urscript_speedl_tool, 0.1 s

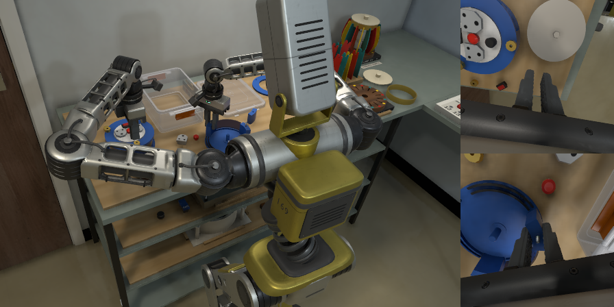R -8 825 1073, 0 100 1, -87 -1 50, 17. L -225 722 876, 0 100 0, 46 0 -89, 12. Base. Camera 1705, 5 66 75, 100 -7 0

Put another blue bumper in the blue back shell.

speedl(in_tool([0.000, -0.001, 0.018, 0.00, 0.00, 0.00]), a=5) # right
rq_move(255) # right
speedl(in_tool([0.000, 0.000, 0.000, 0.00, 0.00, 0.00]), a=5) # left
rq_move(228) # left
set_base([0.000, 0.000, 0.00])
